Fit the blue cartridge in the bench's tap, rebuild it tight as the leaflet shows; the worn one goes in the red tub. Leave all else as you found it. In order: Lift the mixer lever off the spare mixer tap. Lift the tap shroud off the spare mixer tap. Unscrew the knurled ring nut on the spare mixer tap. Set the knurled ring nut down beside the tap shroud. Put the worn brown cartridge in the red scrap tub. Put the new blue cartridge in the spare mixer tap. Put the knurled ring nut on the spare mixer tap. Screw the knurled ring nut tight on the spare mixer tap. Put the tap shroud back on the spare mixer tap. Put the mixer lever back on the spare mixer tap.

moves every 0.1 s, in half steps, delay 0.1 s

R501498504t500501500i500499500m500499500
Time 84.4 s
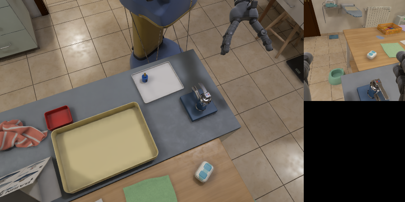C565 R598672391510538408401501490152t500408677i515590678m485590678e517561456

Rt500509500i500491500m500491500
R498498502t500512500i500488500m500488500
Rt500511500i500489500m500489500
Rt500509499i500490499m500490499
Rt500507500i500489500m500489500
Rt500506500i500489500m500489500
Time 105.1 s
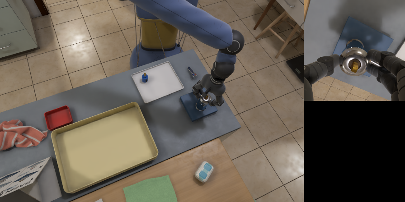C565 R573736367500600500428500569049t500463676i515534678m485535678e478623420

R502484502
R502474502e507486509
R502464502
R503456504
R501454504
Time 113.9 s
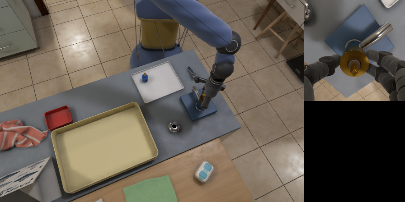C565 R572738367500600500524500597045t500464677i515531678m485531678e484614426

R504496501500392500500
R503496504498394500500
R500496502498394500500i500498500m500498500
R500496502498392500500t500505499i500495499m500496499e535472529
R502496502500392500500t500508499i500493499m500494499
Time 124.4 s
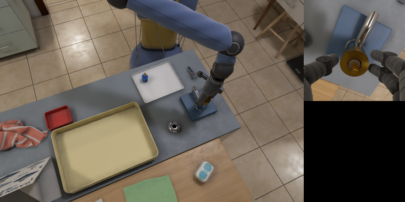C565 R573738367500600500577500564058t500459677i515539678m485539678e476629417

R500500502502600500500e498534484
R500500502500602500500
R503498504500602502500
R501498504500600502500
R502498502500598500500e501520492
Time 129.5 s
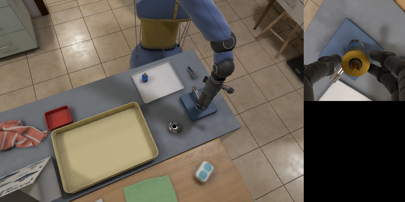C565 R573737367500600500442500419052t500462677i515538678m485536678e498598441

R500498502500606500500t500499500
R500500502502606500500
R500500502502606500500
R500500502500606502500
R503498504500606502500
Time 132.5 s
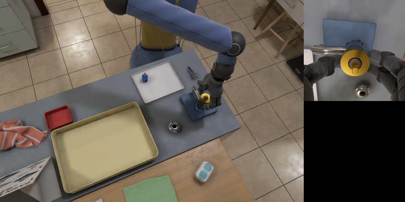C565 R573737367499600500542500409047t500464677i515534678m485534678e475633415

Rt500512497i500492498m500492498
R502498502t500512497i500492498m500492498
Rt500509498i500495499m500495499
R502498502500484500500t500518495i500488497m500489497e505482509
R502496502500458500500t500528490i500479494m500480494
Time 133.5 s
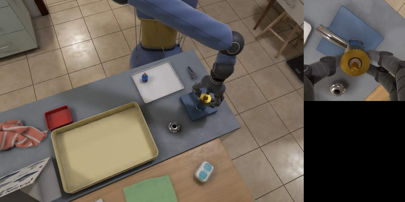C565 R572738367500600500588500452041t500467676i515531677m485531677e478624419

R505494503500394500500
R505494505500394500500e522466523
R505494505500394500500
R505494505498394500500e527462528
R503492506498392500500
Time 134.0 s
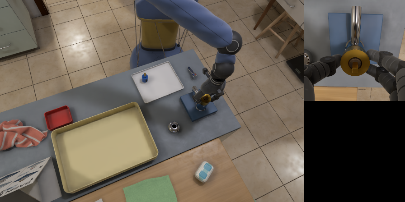C565 R572737367500600500589500546041t500467676i515531677m485530677e483614425

R503492506500390500500
R503492506500388500500e533466531
R503492506498390500500e538464535
R503492506498388500500e537468533
R503492506500388500500e537472533
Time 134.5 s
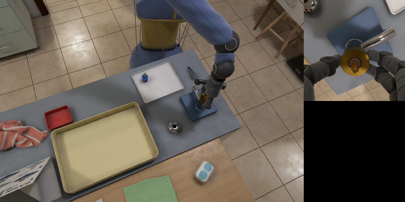C565 R573738367500600500507500600041t500467676i515531677m485530677e491604434

R503492506500388500500e539472532
R503492504498390500500e542474534
R503490504498388500500
R503490504498390500500
R503490504498396500500e532490521
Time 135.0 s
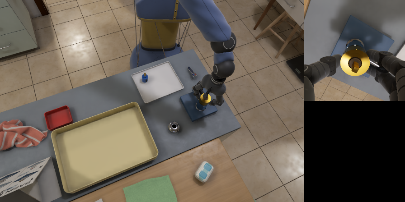C565 R573737367499600500418499557041t500467676i515531677m485530677e502596444

R502490502500400500500e513498508
R502490502500402500500e504502497
R502490502500404498500e499502496
R502490502498404498500e499504496
R502490500498404500500e499506494
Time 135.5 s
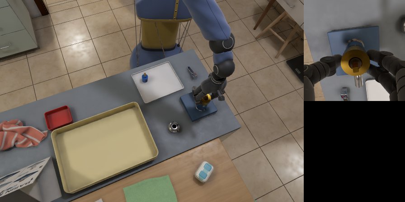C565 R572737367500600500405500468041t500468676i515532678m485531678e506594447

R504490499498406500500e499506492
R504490499500418500500e499506494
R502496500500434500500e501508494
R502500500500464500500
hold
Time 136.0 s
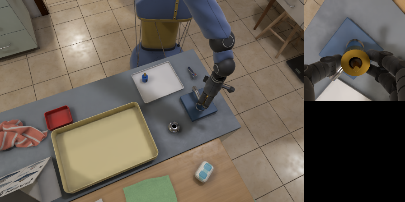C565 R573736367500600500456500410041t500468676i515532678m485531678e506594448

R502498502500500500500
hold
R502494502
R502482502e486504490
R500468502e472504486
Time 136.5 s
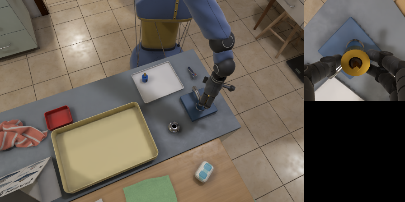C565 R573736367500600500460500408041t500468676i515532678m485531678e506594448

R500452500e465502485
R500444502e466502487
R501448504e474502492
R501462504e490500498
hold
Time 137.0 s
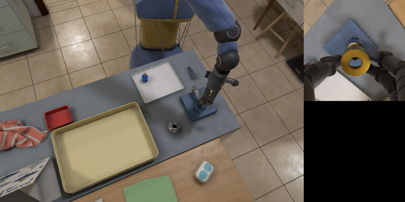C565 R572724367500600500460500408041t500468676i515532678m485531678e496592446

R504494501
hold
hold
R490486502
R474478500
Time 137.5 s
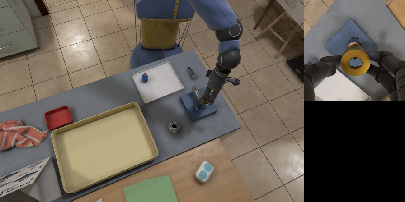C565 R573723367500600500460500408041t500468676i515532678m485531678e496592446

R449490498500502500500
R426512495500504500500
R412534493e433514474
R408546494500502502500e424526463
R410556493500504502500e428530462
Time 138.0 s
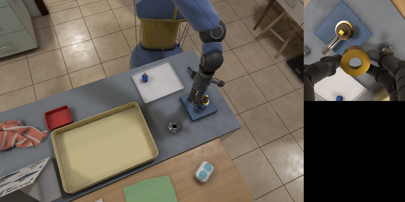C565 R555726365500600500458500409041t500468676i515532678m485531678e485590446

R416560495e427538459
R420566496500504502500e429546456
R424570495e424558451
R431576496498504502500e430562452
R439580495e434572451
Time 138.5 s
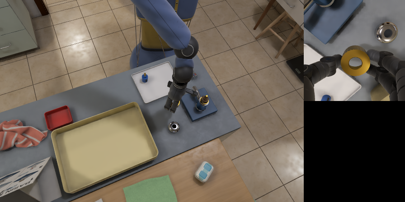C565 R533744363500600500456500410041t500468676i515532678m485531678e464601435

R455578499500504502500e453568457
R474568500
R490548502
R500528502
R503510504
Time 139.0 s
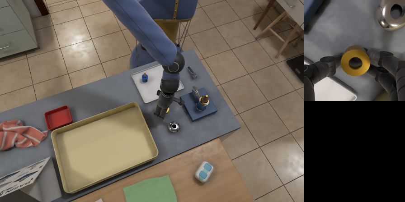C565 R524762363499600500454500411041t500468676i515532678m485531678e453615426

hold
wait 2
R502500500t500517495i500487497m500488497
R504502501t500501500i500499500m500499500
Rt500499500i500501500m500501500
Rt500497500i500502500m500502500
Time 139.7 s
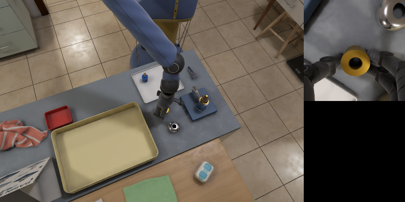C565 R524763363499600500453500411043t500466676i515533678m485532678e453616425

Rt500497500i500503500m500503500
R502500502t500493500i500507500m500508500
Rt500493500i500507500m500509500
Rt500495500i500505500m500506500
Rm500502500
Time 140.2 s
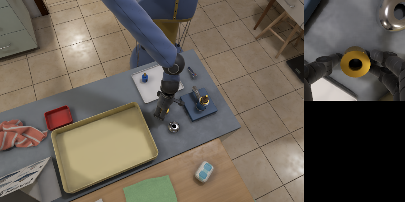C565 R524764363499600500454500411059t500459676i515540678m485540678e454616425

R502494502t500501500i500499500m500499500
R502478502t500504500i500495500m500495500
R502458502
R513438504498508500500t500504500i500495500m500495500
R529424506500518500500t500504500i500495500m500495500
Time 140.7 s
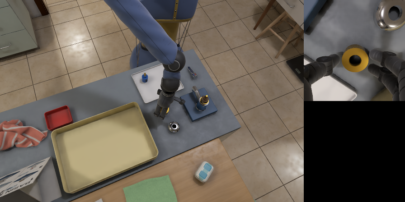C565 R524758363499600500453499412053t500461676i515537678m485538678e453614427

R550414507500526500500t500504500m500495500
R566416506500530500500t500504500m500497500
R574420509500532500500t500500501m500499500
R580422510500532500500t500504499i500497499m500497499
R584428509500530500500t500501500i500499500m500499500
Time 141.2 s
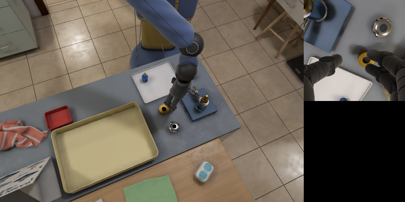C565 R540737364499600499432499427045t500465677i515533678m485533678e459606431

R590432509500530498500t500501500
R595438510502532498500
R595448510502532500500
R589468511500528500500
R576492509500522500500e560514493
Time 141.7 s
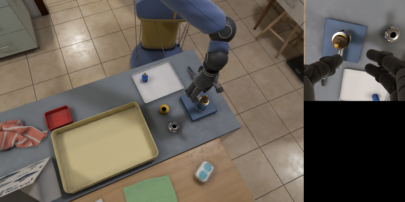C565 R564721366500600500414500449043t500466677i515532678m485532678e475603433

R550512507500516500500
R525524504500512500500
R509520503
R502508502
R500498502498502498500
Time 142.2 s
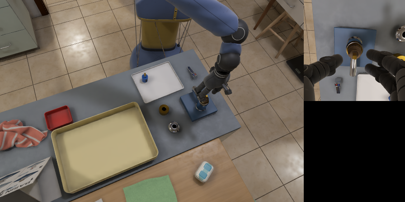C565 R573725367500600500409500459043t500466677i515532678m485532678e484607431

hold
R500498502500500500500
hold
hold
R502510502
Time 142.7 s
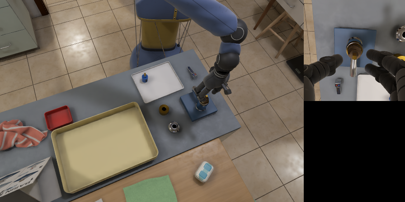C565 R573725367500600500408500460043t500466677i515532678m485532678e483607430

R500526502
R500540502
R502544502t500502500i500499500m500499500
R502540502t500505500i500496500m500496500
R502530502
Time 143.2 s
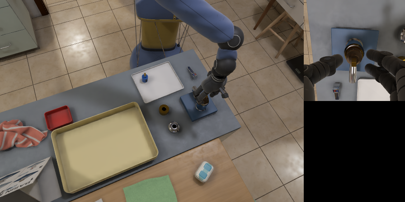C565 R572734367500600500408500460042t500467677i515531678m485532678e483611427

R503516504t500505500i500496500m500496500
R503506504t500505500i500496500m500496500
Rt500505500i500496500m500496500
Rt500499500i500496500m500496500
Rt500499500i500496500m500496500
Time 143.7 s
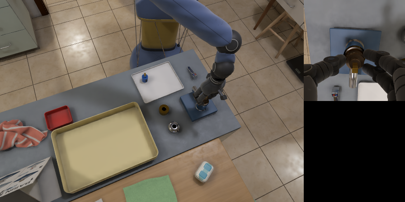C565 R573737367500600500408500460029t500474677i515525678m485525678e483614426

Ri500496500m500496500
R500498502i500496500m500496500
Ri500496500m500499500
R502494502t500502499i500499500
R502482502t500510497i500496498m500495498
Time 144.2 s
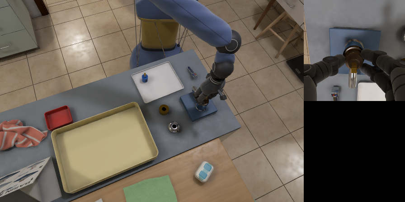C565 R572737367500600500408500460028t500471677i515521678m485522678e482614426

R502468502t500516495i500491497m500490497
R503458504t500513496i500492497m500491497
R501458504i500491497m500490497
R502470502t500512496i500490497m500489497
R502486502
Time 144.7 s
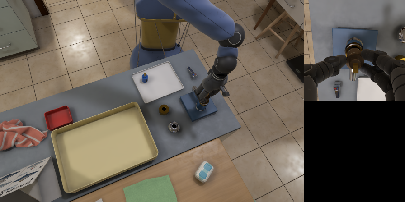C565 R572729367500600499408500460024t500475676i515521678m485522678e482610428

hold
Rt500513495m500489496
Ri500489496
R486492502498502498500t500514495m500488496
R465486499493502497500
R433482496487506494500t500515495i500488496m500487496
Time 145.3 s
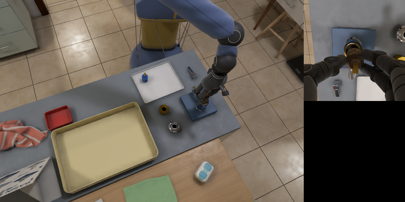C565 R570728367501600499408500461024t500475676i515521678m485521678e481609429

R406486496478508489500
R390490496472508488500t500516494i500487495m500486495
R386492497470508486500e353490528
R388494495468510489500e358494536
R390496494466510489500i500488496e364502539
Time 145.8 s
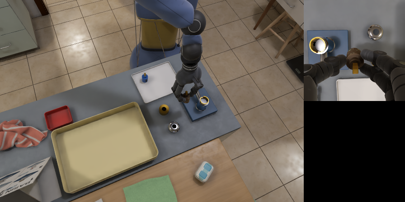C565 R544725364510596476406502467024t500475676i515520677m485521678e448604434

R390500496464510491500e373508540
R388502497462510492500e379514541
R390502494463510494500e389518539
R388504495465510497500e397522538
R390504494469510499500e406526536
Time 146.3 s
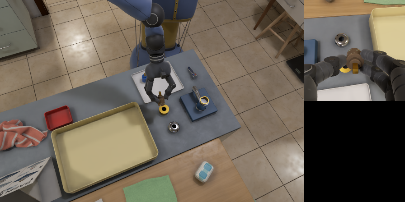C565 R514726362514582445403500475024t500475676i515520677m485521678e415606446

R390504494472510502500
R390506494481512505500e403558525
R390506493489512506500e387594517
R389506491495512507500e385614515
R387506491499514506500e405594525
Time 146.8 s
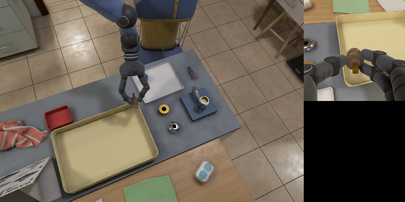C565 R484727359507571430401494485024t500475676i515520677m485521678e388619454

R390506493503514508500e427554537
R391504490505512507500e439544540
R391504490513512506500e441556535
R391508490523512505500
R389508487531512503500
